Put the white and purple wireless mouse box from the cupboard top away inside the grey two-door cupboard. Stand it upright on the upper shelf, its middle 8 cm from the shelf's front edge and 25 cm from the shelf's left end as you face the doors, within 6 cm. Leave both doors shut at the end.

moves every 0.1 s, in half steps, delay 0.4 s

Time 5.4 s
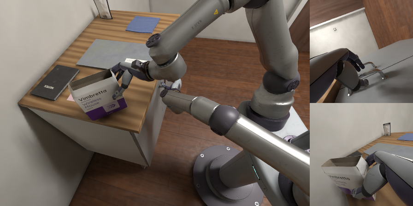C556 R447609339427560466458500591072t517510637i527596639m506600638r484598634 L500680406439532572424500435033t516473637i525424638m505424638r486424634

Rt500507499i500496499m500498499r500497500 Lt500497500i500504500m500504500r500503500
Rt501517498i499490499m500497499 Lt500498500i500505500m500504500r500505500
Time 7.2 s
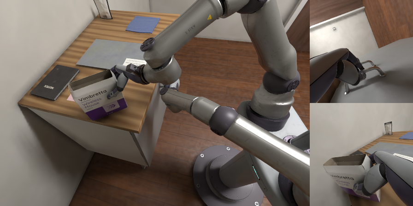C556 R444610338427559466458500591048t517522637i526586638m506586637r485586634 L498680408438531572424500435000t518453635i523441638m506446636r488446634

L573502463499522502500
L582502452499528502500
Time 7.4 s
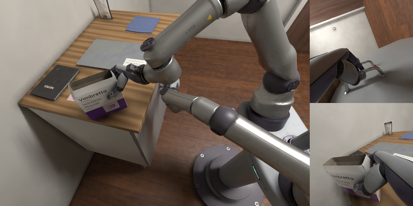C556 R444610338427559466458500591048t517522637i526586638m505586637r485586634 L498680408439531572424500435000t517454635i523441638m506446635r488446634

R500498500 L584502444498530499500
R500486500 L581502438498530499500
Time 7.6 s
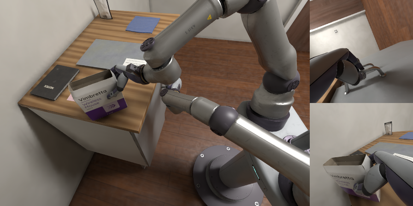C556 R444610338427559466458500591048t517522637i526586638m506586637r485586634 L502680406442531576421500439000t517454635i523442638m506446636r488446634

R500472500 L575500436500530500500t503474487i498519491m500505497
R500464500 L572502430500532500500
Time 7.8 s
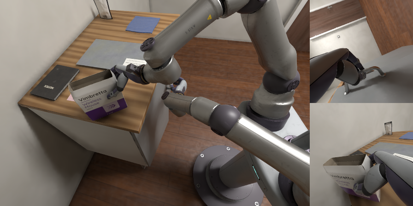C556 R444610338427559466458500591048t517522637i526586638m505586637r485586634 L511680402449531580415500447000t517454635i523442638m506446635r488447634

R500468500 L568502426500532500500
R500478500 L565502424499532502500
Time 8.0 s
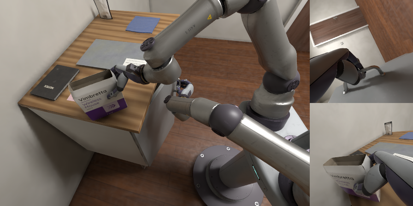C556 R444610338427559466458500591048t517522637i526586638m505586637r485586634 L521680396458531585410500456000t517451634i523442638m505447635r488447634

L561502418499532502500
L554502417500530500500
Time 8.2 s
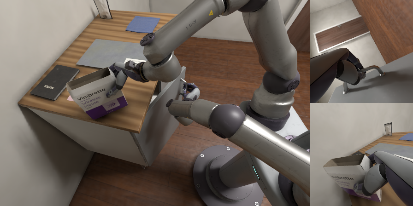C556 R444607338427559466458500591048t517521637i526586638m505586637r485586634 L530680389468531590406500466000t517451634i523442638m505447635r488447634

L550502416500530500500r500501500
L547502411497532500500
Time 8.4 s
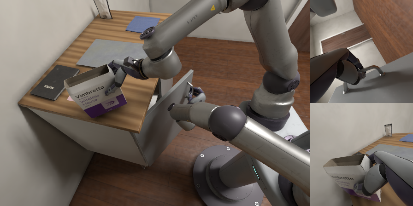C556 R444604338427560466458500591048t517521637i526586638m506586637r485586634 L538680381479531593403500478000t517451634i523442638m505447635r488447634

L541504408497532500500
R502498501499500502500 L535504408500530500500
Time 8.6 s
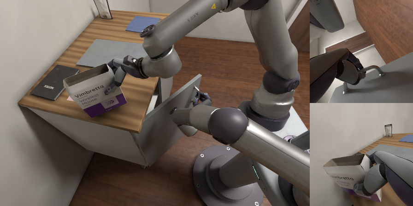C556 R444603338427560466458500591048t517521637i526586638m505586637r485586634 L545680372489531594401500489000t517451634i523442638m505447635r488447634

L531504405500530500500
L525502402499532502500
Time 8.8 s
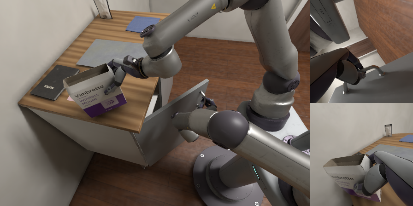C556 R444603338427560466458500591048t517521637i526586638m505586637r485586634 L549680365497531595400500497000t517451634i523442638m506447635r488447634

L519502402499532502500
L514502408499528502500m500506497
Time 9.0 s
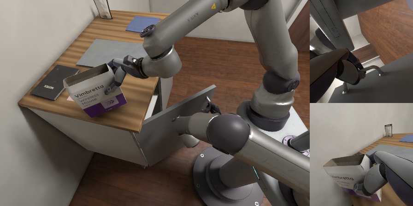C556 R444603338427559466458500591048t517521637i526586638m506586637r485586634 L555680352511531594401500511000t517451634i523442638m506446635r488448634

L509502417499526502500
L505502437500520500500
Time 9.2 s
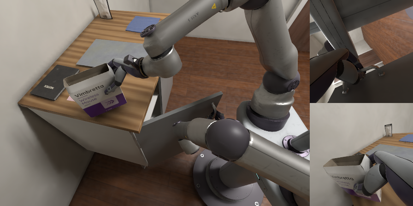C556 R444603338427559466458500591048t517521637i526586638m505586637r485586634 L559680342521531593402500522000t517450634i523442638m506446635r488448634

L500502457500514500500
L497502479
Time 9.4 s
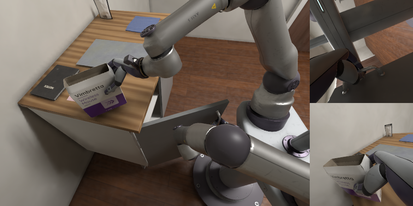C556 R444603338427559466458500591048t517521637i526586638m506586637r485586634 L562680331531531590406500533000t517450634i523442638m506446635r488448634

hold
hold
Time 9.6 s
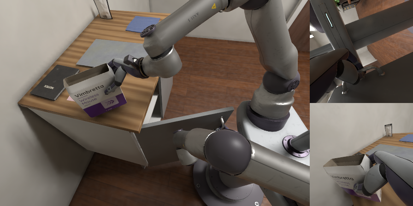C556 R444603338427559466458500591048t517521637i526586638m505586637r485586634 L563680323539531587409500541000t517450634i523442638m505446636r488448634

R518500500500504500500
R540502500500508500500
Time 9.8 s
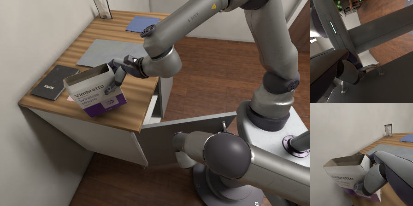C556 R444603338427559466458500591048t517521637i526586638m505586637r485586634 L564680319543530585411500545000t517450634i523442638m505446636r488448634

R564496500500514500500
R584492502501518498500
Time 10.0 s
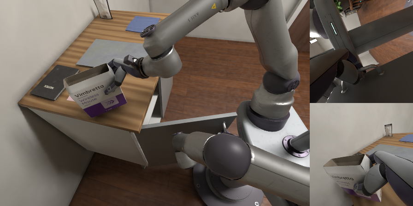C556 R444603338427559466458500591048t517521637i526586638m506586637r485586634 L564680319543531585411500545000t517450634i523442638m505446636r488448634

R596484500500518497500
R602478499500518497500 Lt503478489i498518492m500505497
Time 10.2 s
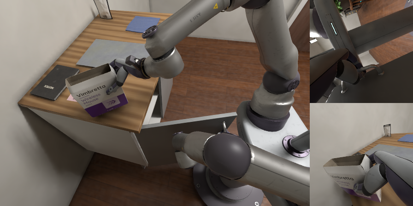C556 R446604338426559467460500591048t517521637i526586638m505586637r485586634 L564680319543531585411500545000t517450634i523442638m505446636r488448634

R603474500501518496500t503532491r500496499 Lt502486494i499513495m500503499
R601476501501518496500 Lt501494497i499508497m500501500
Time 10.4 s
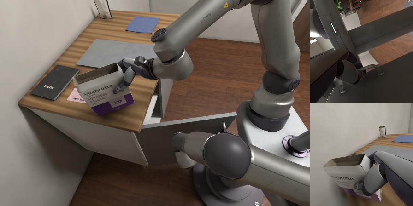C556 R454603338425560472465500594048t517521637i526586638m505586637r485586634 L564680319543531585411500545000t517450634i523442638m505446636r488448634

R603482500500518494500 Lt499502500i500504499m500498501
R602494502499520492500i499480496r500497500 Lt499505501i500502500m500498502
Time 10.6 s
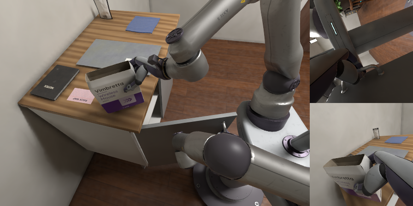C556 R465601339424560477471501596048t517521637i526586638m505586637r485586634 L564680319543531585411500545000t517449634i523442638m505446636r488448634

R604512503499522492500 Lm500498501
R595530504499522492500
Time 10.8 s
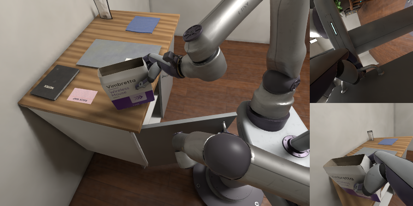C556 R476599339423562482478500598048t517521637i526586638m506586637r485586634 L563680319543531585411500545000t517450634i523441638m506446636r488448634

R585550506501522490500 Lt500496498i499506497m500501499
R577568509499522489500 Lt502483493i499514494m500505497
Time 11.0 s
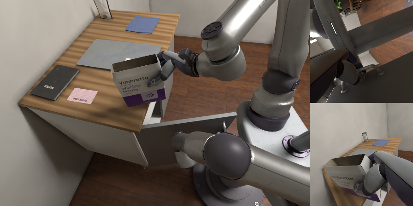C556 R487597339423563488485501599048t517521637i526586638m505586637r485586634 L563680319543531585411500545000t517452635i523441638m505445637r488448634

R566580510499520489500 Lt503473487i498520491m500509496
R555586514499520489500 Lt502481491i499515493m500506497
